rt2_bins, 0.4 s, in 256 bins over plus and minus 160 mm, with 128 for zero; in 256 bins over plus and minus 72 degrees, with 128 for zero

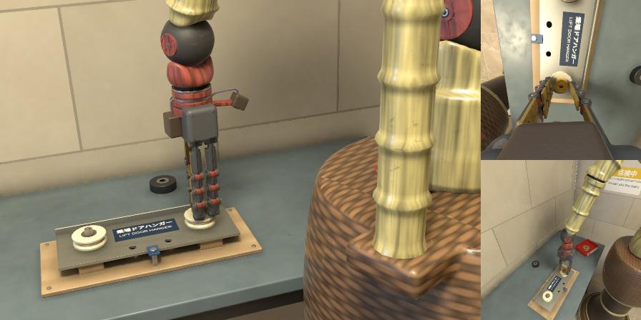R 473 56 78, 1 0 -100, 96 -28 1, 40. Camera -308 605 557, 71 -58 -39, -65 -76 -5

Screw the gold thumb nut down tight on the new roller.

0 129 128 128 127 128 212 178
